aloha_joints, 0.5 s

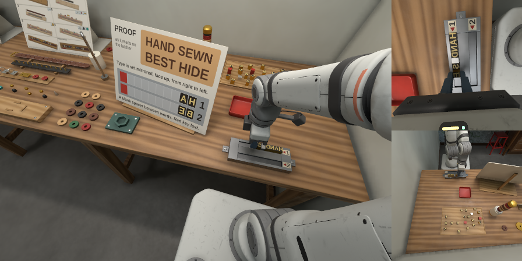R joints -19 -8 141 -8 50 111, 324 67 50, 1 -11 -99, -100 -6 0, 17. Torso joints 362. Base. Camera -8 170 541, 54 16 -83, 29 -96 0
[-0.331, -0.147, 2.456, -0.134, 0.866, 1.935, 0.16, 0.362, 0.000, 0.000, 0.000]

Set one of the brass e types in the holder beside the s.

[-0.316, -0.126, 2.477, -0.140, 0.823, 1.928, 0.09, 0.362, 0.000, 0.000, 0.000]
